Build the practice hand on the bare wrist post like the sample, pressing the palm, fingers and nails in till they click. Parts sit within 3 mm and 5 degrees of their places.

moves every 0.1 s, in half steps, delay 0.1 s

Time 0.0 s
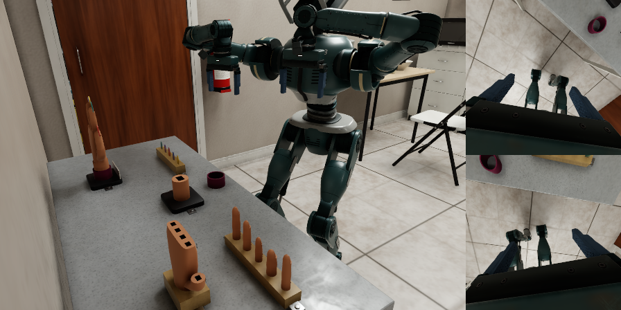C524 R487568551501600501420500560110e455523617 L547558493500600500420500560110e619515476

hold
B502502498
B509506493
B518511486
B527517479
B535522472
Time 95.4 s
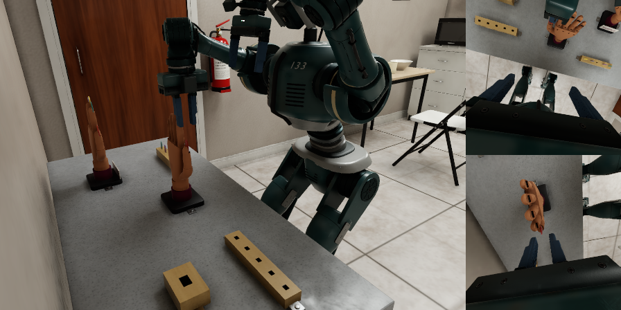C524 R467563447501600499585500552024e457514522 L504534471484598490445500584110e541495408

R508494590
R472506597
R449512598
R442518595
R442522595
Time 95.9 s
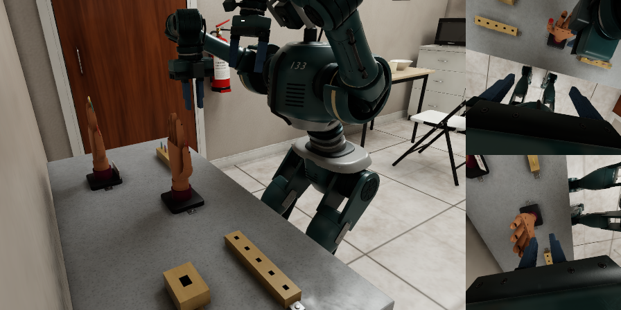C524 R468560471501600498585500552024e452512544 L504534471484598490445500584110e541495408

R444528594e492526598
R446534593
R448542589501500502500
R450550585
R450554585
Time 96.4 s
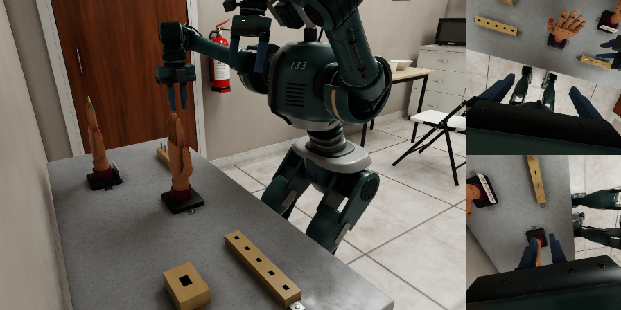C524 R453569496501600498585500552024e450521571 L504534471484598490445500584110e541495408

R452556584
R454556583
R454558583e530534569
R454558583
R453556585
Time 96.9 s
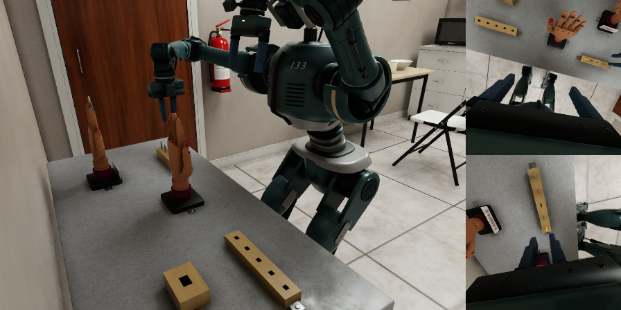C524 R440584519501600498585500552024e456533592 L504534471484598490445500584110e541495408

R454558583
R454560580
R460562571
R469564556
R478558536
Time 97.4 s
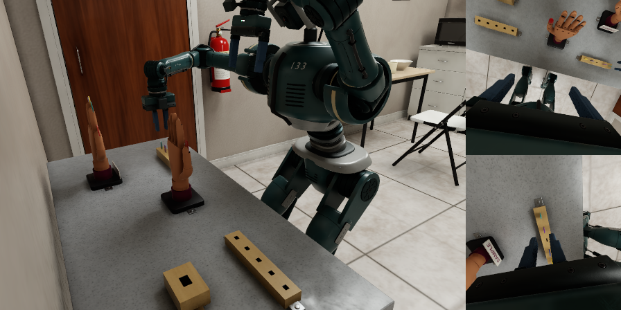C524 R429600541501600498585500552024e465542606 L504534471484598490445500584110e541495409

R487544520
R494528509
R498512504
hold
hold
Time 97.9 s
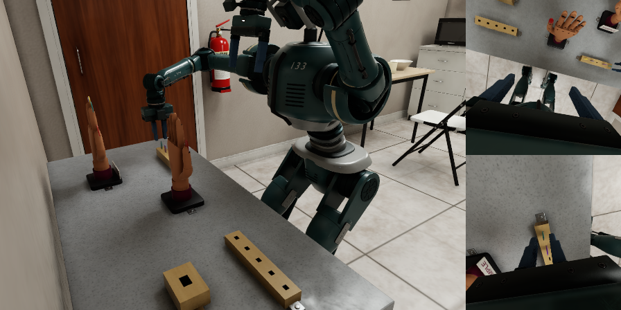C524 R425611547501600498586500552024e467544608 L504534471484598489445500584110e541495409

hold
hold
R501510497500502500500
R502520496
R501526497
R500524500
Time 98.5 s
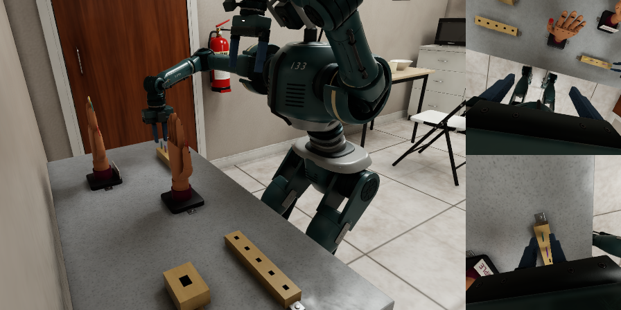C524 R426614546501600498586500551024e466545608 L504534471484598489445500584110e541495409

R500514500
hold
hold
R500500500500500500476
hold
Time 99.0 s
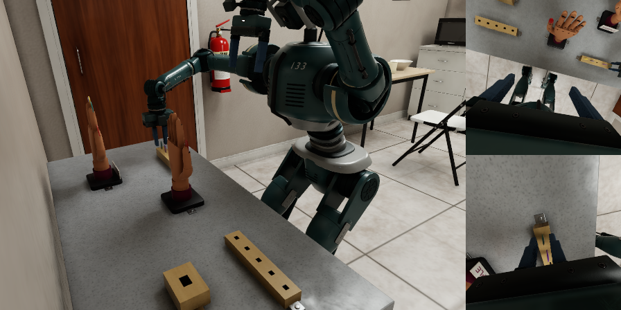C524 R425616546501600498586500551024e466545607 L504534471484598489445500584110e541495409

hold
hold
hold
R500500500
R500498500
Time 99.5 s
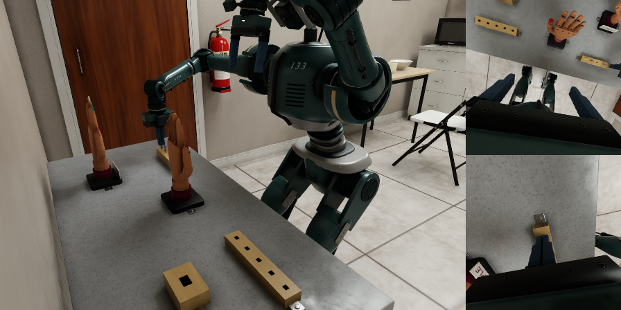C524 R426616546501600499586500551001e466545607 L504534471484598489445500584110e541495409

R500484500
R502466499
R503442491e502484499
R507424478
R518420455
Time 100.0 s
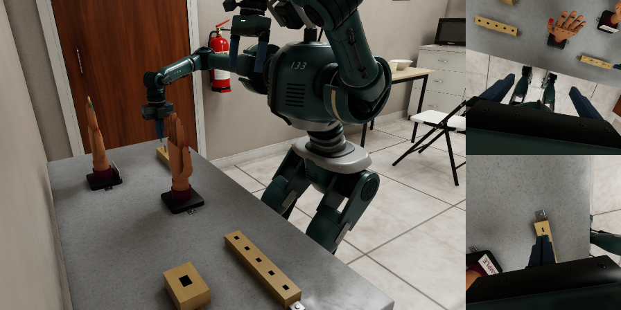C524 R426607545501600498586500551001e466544608 L504534471484598489445500584110e541495409

R529428434
R531432423
R531436420
R533436419e466460444
R534438421e469456437
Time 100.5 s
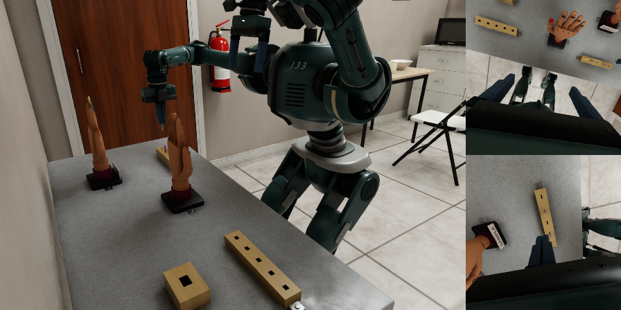C524 R433587526501600499586500551001e459537598 L504534471484598489445500584110e541495408

R534436421e472456435
R534436421
R533436419
R533438419
R536438419
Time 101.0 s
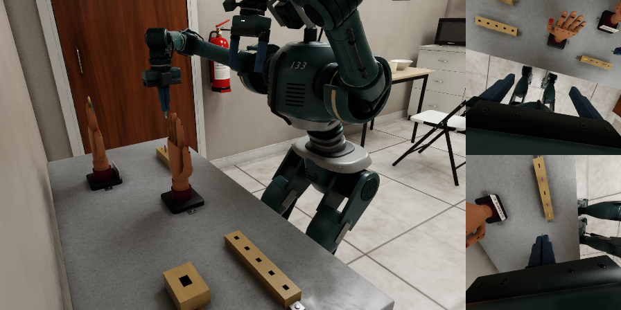C524 R442570504501600499586500551001e451525580 L504534471484598489445500584110e541495409

R538442418e498454420
R540450414
R545462411
R548478409
R552488407
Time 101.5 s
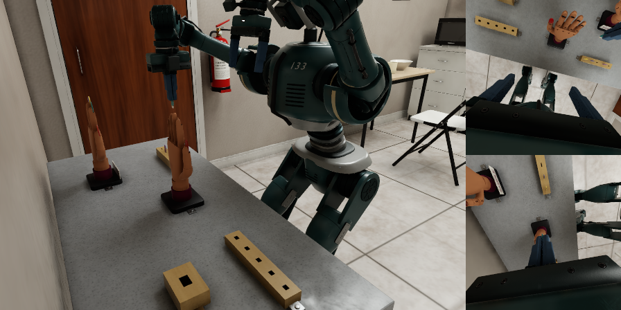C524 R453556480501600499586500551001e450514557 L504534471484598489445500584110e541495409

R553496409e518480410
R549500413e522484416
R530504425
R510510441
R491512461
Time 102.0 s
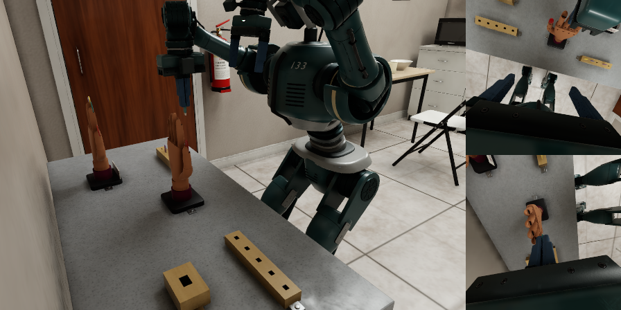C524 R464556457501600499586500551001e455510533 L504534471484598489445500584110e541495409

R482510476
R485506488
hold
hold
hold
hold
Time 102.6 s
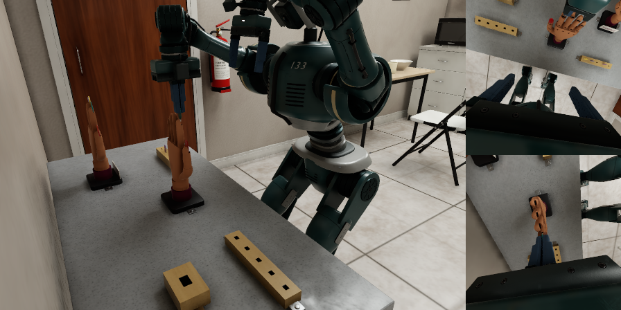C524 R461558453501600499586500551001e456512527 L504534471484598489445500584110e541495409

R499502498
R499504496
R501508497
R500510500
R500514500
R500520500
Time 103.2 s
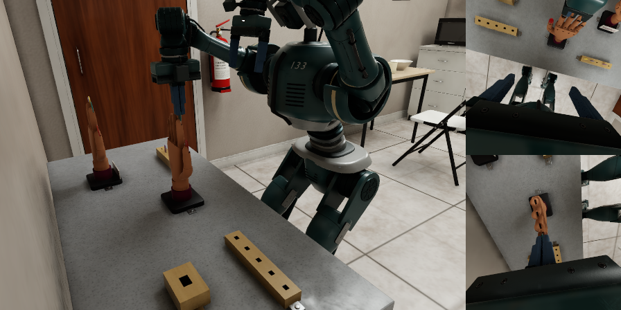C524 R461559452501600499586500551001e456512527 L504534471484598489445500584110e541495408

R500522500
R499520498
R499520498
R499518498502498499500
R500512500
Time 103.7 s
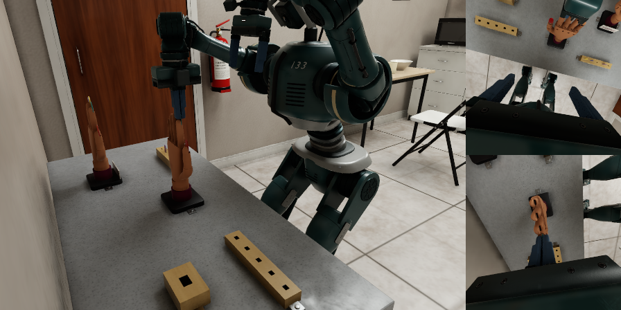C524 R461561452500600498586501551001e455514527 L504534471484598489445500584110e541495408

R500506500
hold
R500506500500500500500
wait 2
R500500500
R500496500
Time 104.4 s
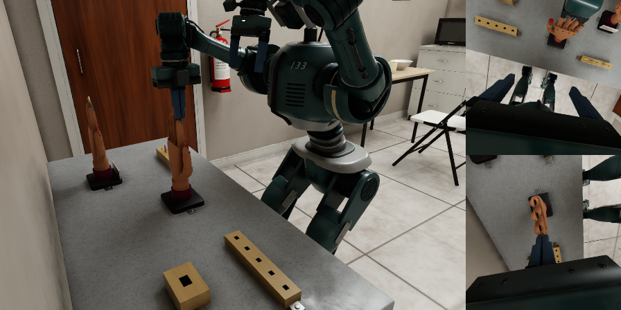C524 R461561452501600499586500552001e455514527 L504534471484598489445500584110e541495408

hold
R500494500
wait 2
R500494500500500500515
hold
R500496500
hold
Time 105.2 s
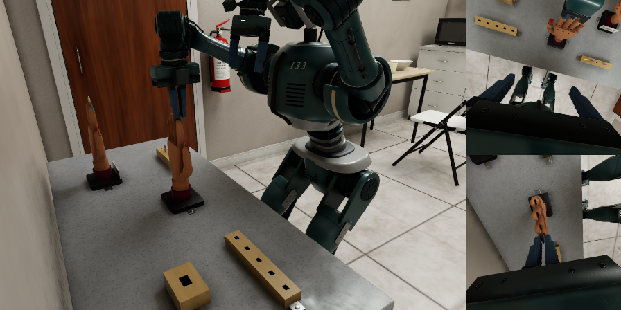C524 R461560452501600499586500551013e455513527 L504534471484598489445500584110e541495409

R500496500500500500508
R499482503
R494476520
R483484551
R475496578
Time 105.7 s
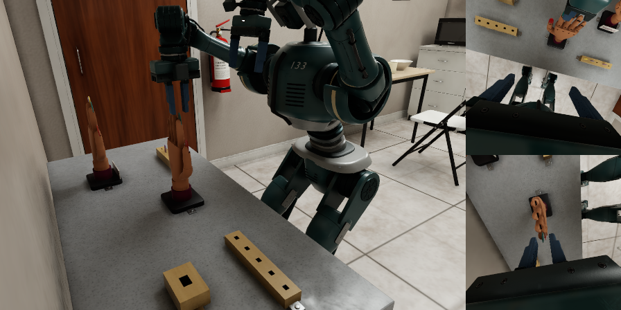C524 R461557454501600499586500552024e455512528 L504534471484598490445500584110e541495409

R469504592e479502592
R469516596e482508597
R473528594
R476544587
R479560578
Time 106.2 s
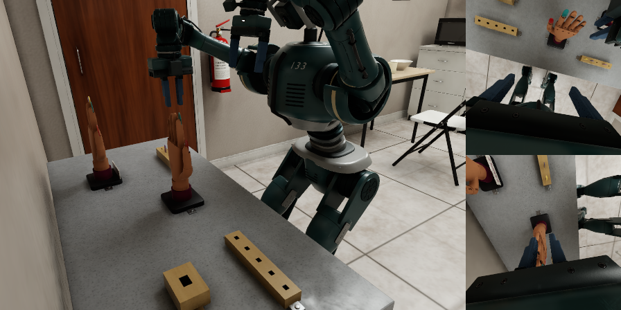C524 R454560478501600498586500552024e450514553 L504534471484598490445500584110e541495408

R484574567
R488582558
R491588551e499538553
R492590550500502500500
R493588548
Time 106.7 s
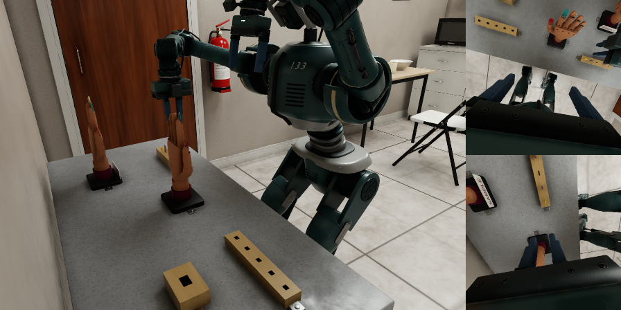C524 R450581496501600499586500552024e448525571 L504534471484598490445500584110e541495408

R492588546
R490584540
R490574533
R491560523
R493542514501500502500
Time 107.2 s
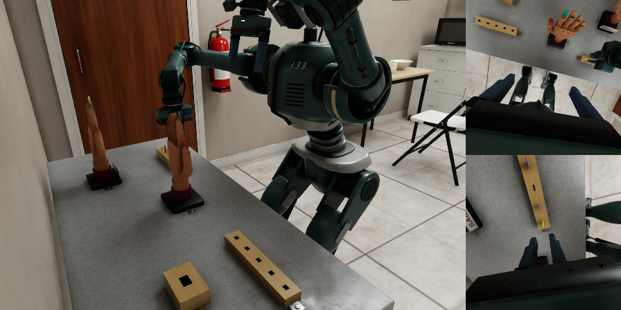C524 R448604508501600499586499551024e450537582 L504534471484598489445500584110e541495408

R495524508
R498510504
hold
hold
hold
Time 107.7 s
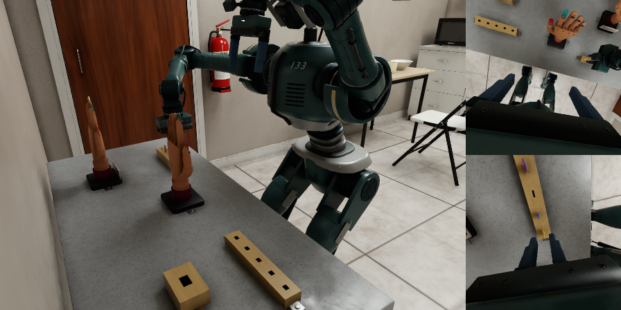C524 R447610510501600499586500551024e450539583 L504534471484598489445500584110e541495408

R500512500e499498498
R503524501e498502497
R503528501e498506497
R500526500
R500516500
